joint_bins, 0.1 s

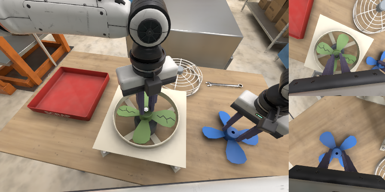R joints 101 84 -116 134 -100 79 -74, 301 -332 36, 0 0 -100, 81 58 0, 42. L joints 103 10 -95 103 102 -84 -71, 360 -26 139, 0 0 -100, 29 -96 0, 21. Torso joints 331. Base. Head -4 53. Camera 144 -5 491, 60 -4 -80, -7 -100 0

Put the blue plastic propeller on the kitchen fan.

128 128 128 128 128 129 128 47 129 128 128 128 128 128 84 42 127 128 128 128 128 128
